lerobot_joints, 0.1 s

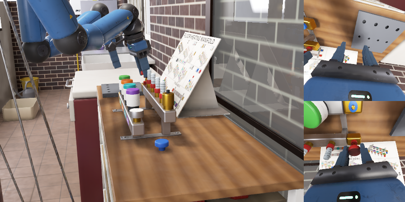R joints -51 26 81 -10 -96 39, 460 187 1034, 26 4 -97, -16 99 0, 36. L joints 35 -8 127 9 -107 -32, 370 378 1044, 26 0 -97, 0 100 0, 52. Torso joints 834. Base. Camera 245 -1114 1261, 17 95 -25, 98 -19 -2
{"right_j1.pos": -50.7, "right_j2.pos": 26.5, "right_j3.pos": 81.0, "right_j4.pos": -10.1, "right_j5.pos": -96.0, "right_j6.pos": 39.2, "right_grip.pos": 38, "left_j1.pos": 35.2, "left_j2.pos": -7.5, "left_j3.pos": 127.3, "left_j4.pos": 9.3, "left_j5.pos": -107.2, "left_j6.pos": -31.5, "left_grip.pos": 55, "t1.pos": 834.1, "forward.pos": 0.0, "left.pos": 0.0, "turn_left.pos": 0.0}

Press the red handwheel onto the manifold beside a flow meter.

{"right_j1.pos": -50.7, "right_j2.pos": 26.2, "right_j3.pos": 79.7, "right_j4.pos": -10.0, "right_j5.pos": -94.4, "right_j6.pos": 39.5, "right_grip.pos": 28, "left_j1.pos": 35.2, "left_j2.pos": -7.5, "left_j3.pos": 127.3, "left_j4.pos": 9.3, "left_j5.pos": -107.2, "left_j6.pos": -31.5, "left_grip.pos": 55, "t1.pos": 834.1, "forward.pos": 0.1, "left.pos": 0.1, "turn_left.pos": 0.0}
